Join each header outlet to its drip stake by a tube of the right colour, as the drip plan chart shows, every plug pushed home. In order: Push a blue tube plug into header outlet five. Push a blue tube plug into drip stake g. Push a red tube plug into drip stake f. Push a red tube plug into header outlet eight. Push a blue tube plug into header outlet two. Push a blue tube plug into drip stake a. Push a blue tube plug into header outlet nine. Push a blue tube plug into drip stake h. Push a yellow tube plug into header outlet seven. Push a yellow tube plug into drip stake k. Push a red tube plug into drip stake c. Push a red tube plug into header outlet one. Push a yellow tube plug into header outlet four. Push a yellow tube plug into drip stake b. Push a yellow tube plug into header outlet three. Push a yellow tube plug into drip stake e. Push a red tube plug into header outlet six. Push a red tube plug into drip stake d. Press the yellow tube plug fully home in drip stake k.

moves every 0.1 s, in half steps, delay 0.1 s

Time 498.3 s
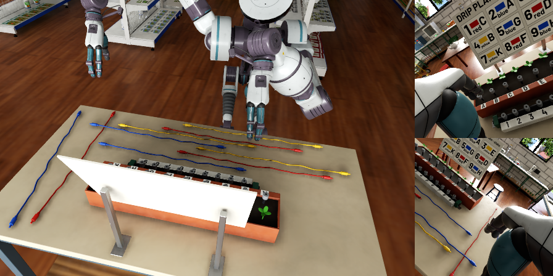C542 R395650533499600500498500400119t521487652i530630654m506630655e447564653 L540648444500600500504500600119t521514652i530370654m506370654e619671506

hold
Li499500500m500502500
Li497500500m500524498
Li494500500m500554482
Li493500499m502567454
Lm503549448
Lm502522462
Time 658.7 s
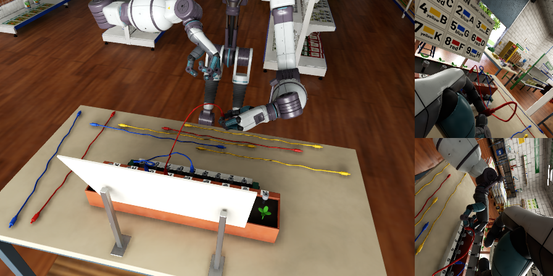C542 R498638490471577443589500455012t524535633i526581635m509554592e392614587 L517666472418536544547501588000t524455632i527429635m509444578e607684573

R512518476 L440470528519498532500t503490496i503512493e477516525
R512520476 L443470528516498532500e500508520
R512522476 L451478525516498529500e510508515
R512518476 L462482519512500522500e506506511
R509520479 L476492513507500515500e502506510
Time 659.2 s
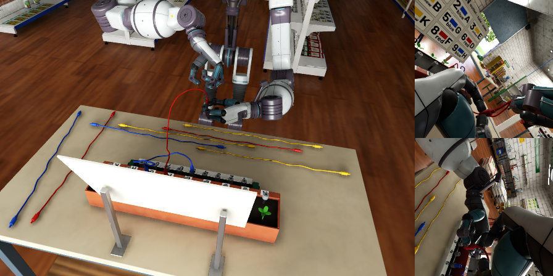C542 R501643483471577443589500455012t524535633i526581635m509554592e396616583 L502657479411506546546500589000t525455632i529429635m509444578e602688579

R505512483 L489494506e500502506
R505508491 L496500502503500503500e500500503
R503504497
hold
hold
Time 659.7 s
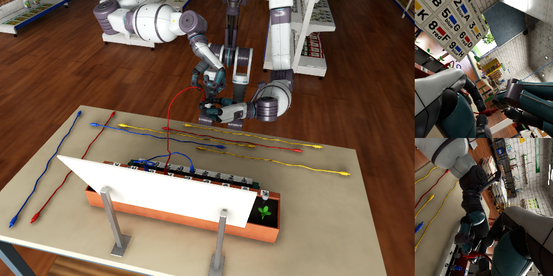C542 R502646480471576443589500455012t524535633i526581635m509554592e399617581 L500656480411500546546499589000t525455632i529429635m509444578e602688580

hold
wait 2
R500508497493500502500
R500518494487498502500
R500530492480498503500
R498534490476498505500
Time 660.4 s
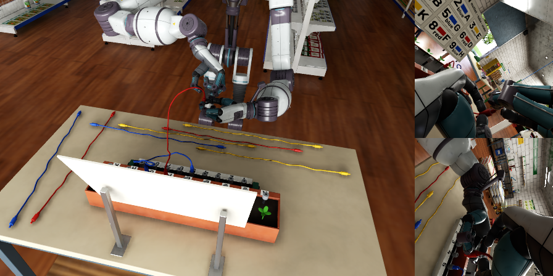C542 R502648479470573438589498455012t524535633i526581635m509554592e398620582 L500656480411500546546499589000t525455632i529429635m509444578e602688580

R500532492477496503500
R500522494482496502500
R500512497490498502500m500500501 Lt503488495i501513492
R500506500496500502500
hold
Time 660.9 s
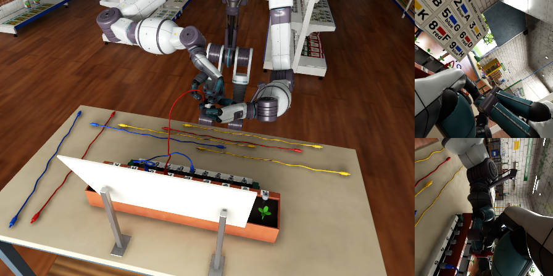C542 R502653477470562427590494458012t524535633i526581635m509554592e398628587 L500656480411500546546499589000t525455632i530429635m509444578e602688580

hold
hold
hold
hold
Rt500502500i500497500
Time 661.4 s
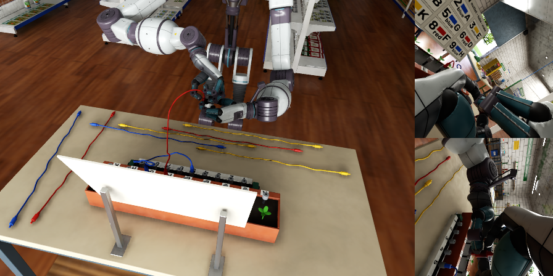C542 R502653477470561427590494458012t524536633i526581635m509554592e398628587 L500656480411500546546499589000t525455632i530429635m509444578e602688580

Rt500504500i501495500
hold
Ri501495500
Rt500502500i500495500
Rt500497500i500495500
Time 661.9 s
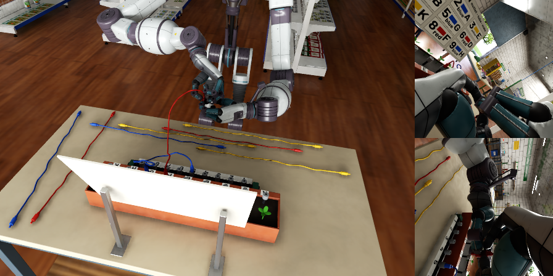C542 R502653477470561427590494458005t524539634i527575635m509554592e398628587 L500656480411500546546499589000t525455632i530429635m509444578e602688580

Ri500495500
Ri501495500
Ri501495500
Rt500502499i500499499 Lt504488495i500514492
Rt500507498i500496498m500500499
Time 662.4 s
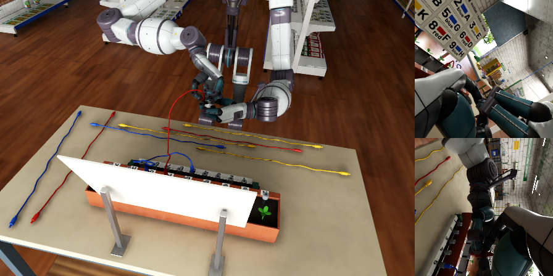C542 R502653477470561427590494458005t524536634i528569636m509554593e398628587 L500656480411500546546499589000t525455633i530429635m509444578e602688580

R500502500t501513496i502491495m500500496
Rt502517493i503486492
Ri503486492m500500496
Rt502516493m500500496
Rm500500496
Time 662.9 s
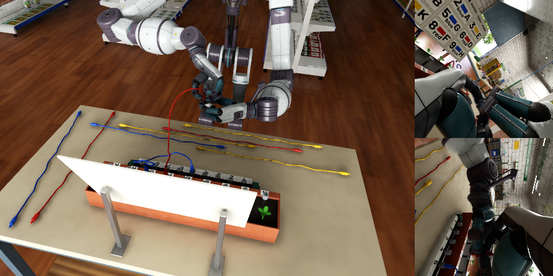C542 R502653477470561427590494458000t524540632i528567635m509555589e398628587 L500656480411500546546499589000t526455633i531430635m509444578e602688580

Rm500500496
Rm500500496
hold
Rm500500496
hold
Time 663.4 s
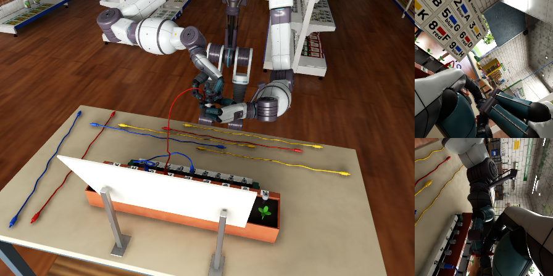C542 R502653477470561427590494458000t524541633i528567635m509555583e398628587 L500656480411500546546499589000t526455633i531430635m509444578e602688580

Ri503486492m500500497
Rm500500497
hold
Lt505487494i499514491
hold
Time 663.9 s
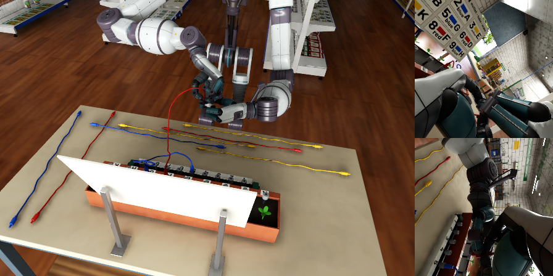C542 R502653477470561427590494458000t524541632i528567635m509555579e398628587 L500656480411500546546499589000t526455633i532430635m509444578e602688580

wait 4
L500500500
hold
hold
hold
Lt503489495
Lt501495498i497506496
Lt500501500i500500501
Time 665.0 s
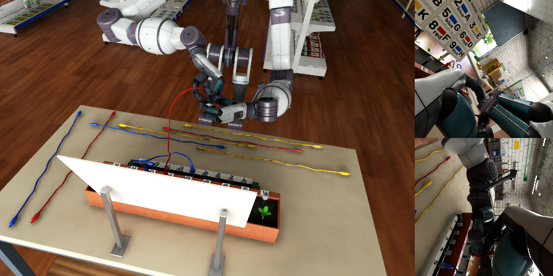C542 R502653477470561427590494458000t523541632i528567635m509555579e398628587 L500657480411500546546499589000t527455633i535431635m509444578e602688580

Li500499500
Li501499500
Lt501501499i501499499
Lt500502500i500497500m500501503
Lt499507500i496492500m500502508
